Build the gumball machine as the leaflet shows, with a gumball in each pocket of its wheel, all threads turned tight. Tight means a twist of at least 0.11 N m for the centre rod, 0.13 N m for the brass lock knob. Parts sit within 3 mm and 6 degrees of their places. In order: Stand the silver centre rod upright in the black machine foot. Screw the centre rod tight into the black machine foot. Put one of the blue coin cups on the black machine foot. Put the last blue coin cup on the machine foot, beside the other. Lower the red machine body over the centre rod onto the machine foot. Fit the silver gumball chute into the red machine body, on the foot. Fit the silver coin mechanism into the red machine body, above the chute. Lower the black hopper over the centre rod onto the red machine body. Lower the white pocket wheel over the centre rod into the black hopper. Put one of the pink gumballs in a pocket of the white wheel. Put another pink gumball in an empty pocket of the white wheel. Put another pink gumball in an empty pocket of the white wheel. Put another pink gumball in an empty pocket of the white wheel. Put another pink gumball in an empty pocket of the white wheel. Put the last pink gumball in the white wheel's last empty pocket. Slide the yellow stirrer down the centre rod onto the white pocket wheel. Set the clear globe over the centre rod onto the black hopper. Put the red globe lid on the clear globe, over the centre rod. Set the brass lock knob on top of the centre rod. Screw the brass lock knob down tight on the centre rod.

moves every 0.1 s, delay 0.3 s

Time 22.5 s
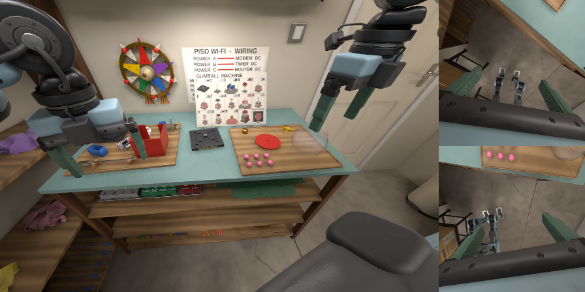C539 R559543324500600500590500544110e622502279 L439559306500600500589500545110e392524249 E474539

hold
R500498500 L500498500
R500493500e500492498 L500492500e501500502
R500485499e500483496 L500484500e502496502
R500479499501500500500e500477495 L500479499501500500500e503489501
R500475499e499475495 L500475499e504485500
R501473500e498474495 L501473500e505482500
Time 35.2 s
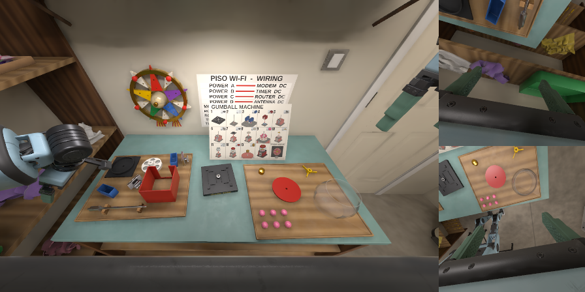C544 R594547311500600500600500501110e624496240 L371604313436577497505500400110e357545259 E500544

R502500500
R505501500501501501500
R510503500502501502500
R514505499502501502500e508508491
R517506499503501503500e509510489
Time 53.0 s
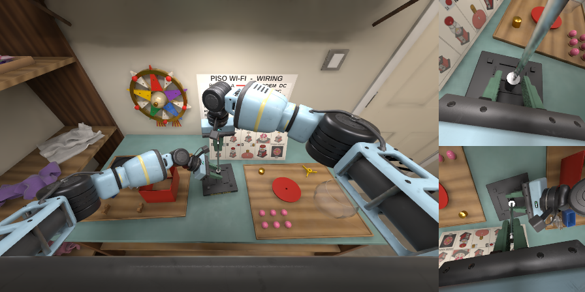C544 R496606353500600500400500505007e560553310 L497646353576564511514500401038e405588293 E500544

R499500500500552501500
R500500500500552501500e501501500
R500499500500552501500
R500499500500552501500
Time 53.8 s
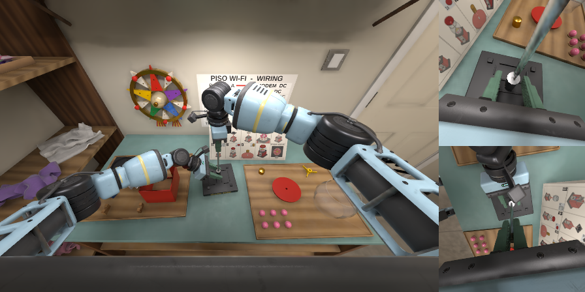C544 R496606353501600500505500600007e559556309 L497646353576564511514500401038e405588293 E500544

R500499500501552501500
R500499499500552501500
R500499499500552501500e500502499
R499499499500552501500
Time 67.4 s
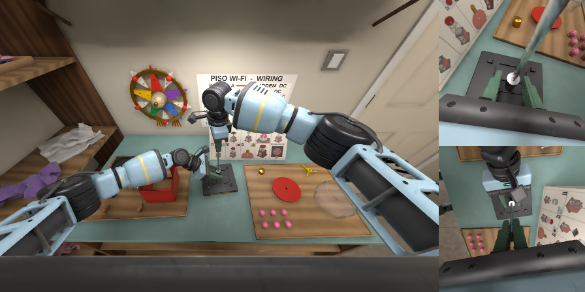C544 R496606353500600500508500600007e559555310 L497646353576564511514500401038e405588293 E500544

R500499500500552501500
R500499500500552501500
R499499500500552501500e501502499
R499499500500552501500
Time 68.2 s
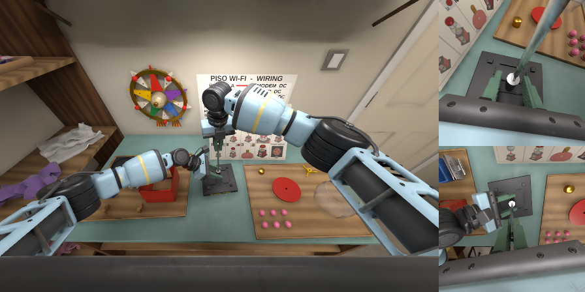C544 R496606353500600500600500492007e559558309 L497646353576564511514500401038e405588293 E500544

R499499499500552501500
R499499500500552501500
R499499500500553501500
R499499500500552501500e500503499
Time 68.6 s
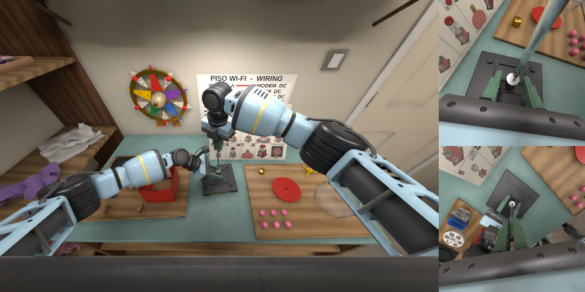C544 R496606353500600500564500424007e558560309 L497646353576564511514500401038e405588293 E500544

R499499500500552501500
R499499500501549501500
R499499500501530501500
R499499500501510501500
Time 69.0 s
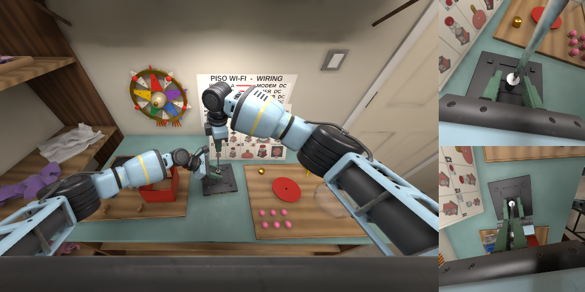C544 R496607353500600499501499400007e557562309 L497646353576564511514500401038e405588293 E500544

hold
hold
R499499500500500500512
hold
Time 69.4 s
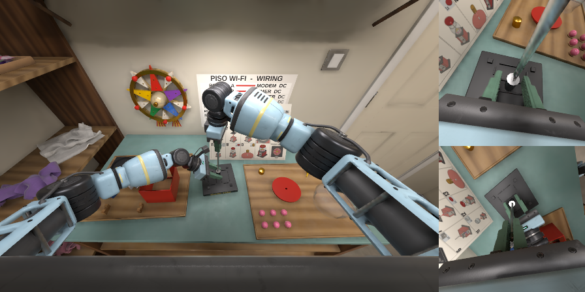C544 R496607353500600500474500403007e557563308 L497646353576564511514500401038e405588293 E500544

hold
hold
R501501500501497500500
R501500500501478500500
R500500500500458500500e502493501
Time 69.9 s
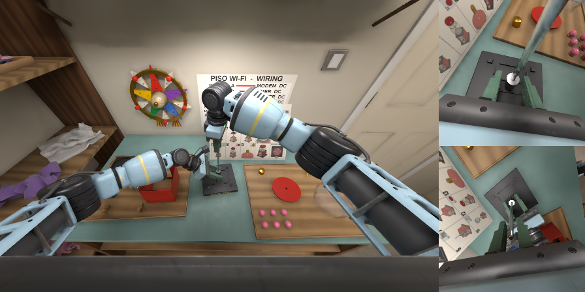C544 R495606353500600500474500403019e557563309 L497647353576564511514500401038e405588293 E500544

R500500500500450500500
R500500500500449500500
R500500500500448499500
R500499501500448499500
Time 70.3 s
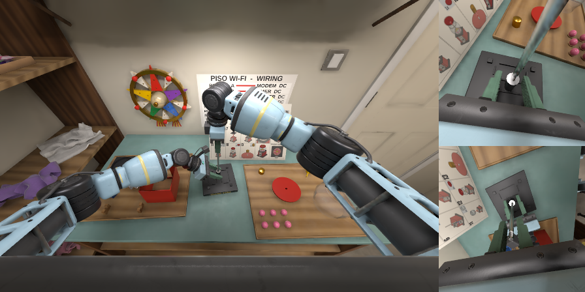C544 R495606353500600500516500401019e558561309 L497646353576564511514500401038e405588294 E500544

R500500500500448500500e502493501
R500500500500448500500
R500499500500448500500
R500500500500448500500
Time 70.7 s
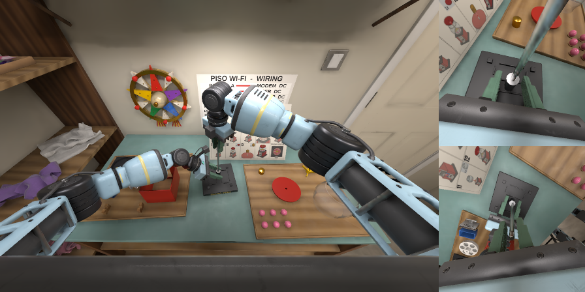C544 R495606353500600500581500441019e559559309 L497647353576564511514500401038e406588293 E500544

R500500500501448500500e502495501
R500500500501448499500
R501500500500448499500
R500500500500448499500
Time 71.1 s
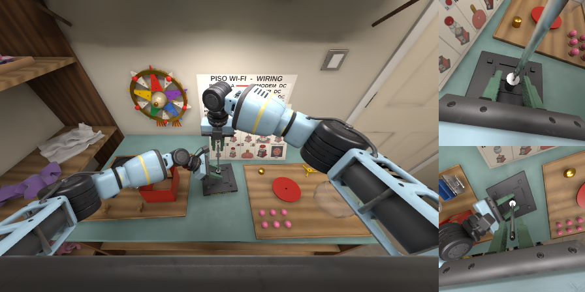C544 R495606353499600500599501516019e559557310 L497647353576564511514500401038e406588294 E500544

R500500500500448500500e501495501
R500500500500448500500
R500499500500448500500
R500500500500448499500
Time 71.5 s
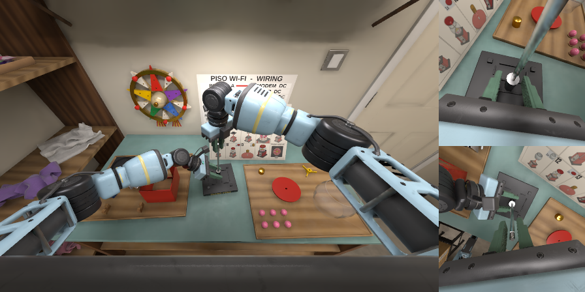C544 R495606353500600500558500581019e559556310 L497647353576564511514500401038e405588294 E500544

R500500500501448499500e501495500
R500500500501448500500
R500499500500448500500
R500501500500448500500
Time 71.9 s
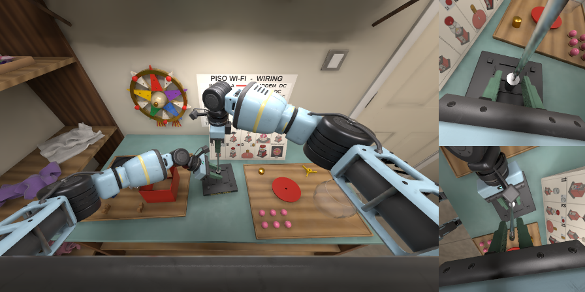C544 R495606353500600500484500599019e559554310 L497646353576564511514500401038e405588293 E500544

R500500500500448500500e501496500
R500500500500448500500
R500499500501448500500
R500501499501451500500
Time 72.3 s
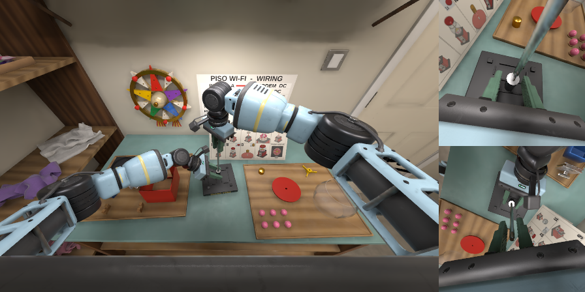C544 R496606353499600500413500550019e560553310 L497647353576564511514500401038e405588293 E500544

R500500500500469499500
hold
R500500500500499500500
R500500500500500500481
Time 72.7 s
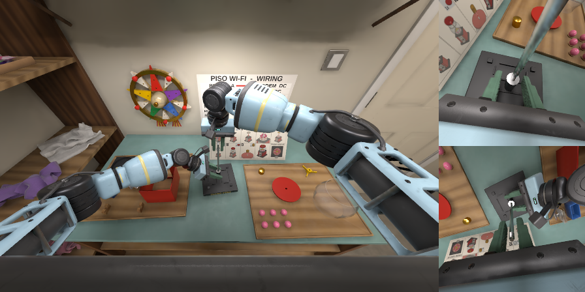C544 R496606353500600500401500486019e560553310 L497647353576564511514500401038e405588294 E500544

hold
hold
hold
R499500500500504501500
